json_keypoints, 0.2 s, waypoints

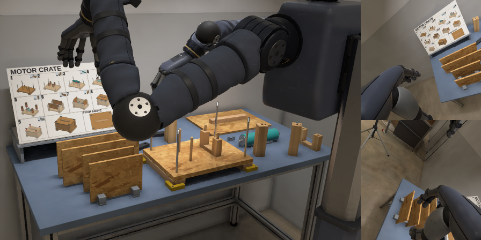R 412 168 370, 9 0 -100, 42 91 4, 52, tips 15 14 124, 24 80 126, 6 80 125, -10 41 66, -21 39 60. L 428 447 494, 0 0 -100, -100 0 0, 96, tips 15 12 123, 21 -106 124, 4 -106 125, -13 -107 122, -28 -104 102. Base. Camera -460 987 737, 66 -66 -35, -69 -72 4
{"right": {"points": [401.5, 167.3, 489.3, 397.0, 135.2, 368.3, 426.9, 200.4, 371.2], "thumb": [14.9, 13.5, 124.0], "index": [24.1, 80.3, 125.7], "middle": [6.5, 80.3, 125.3], "ring": [-9.7, 40.5, 65.7], "little": [-21.4, 39.0, 59.6]}, "left": {"points": [427.7, 446.9, 614.2, 369.6, 446.7, 494.3, 485.6, 446.6, 494.2], "thumb": [15.0, 12.0, 123.1], "index": [21.1, -105.6, 124.2], "middle": [4.0, -106.2, 125.3], "ring": [-12.6, -106.9, 121.5], "little": [-28.2, -104.4, 102.2]}, "base": [0.0, 0.0, 0.000]}

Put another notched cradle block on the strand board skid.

{"right": {"points": [394.6, 108.2, 473.6, 385.8, 79.5, 352.0, 422.1, 141.6, 356.0], "thumb": [14.9, 13.6, 124.0], "index": [24.1, 80.4, 125.7], "middle": [6.5, 80.4, 125.3], "ring": [-9.7, 40.5, 65.2], "little": [-21.3, 39.0, 59.0]}, "left": {"points": [427.4, 446.0, 614.6, 369.4, 445.9, 494.6, 485.4, 445.9, 494.6]}}
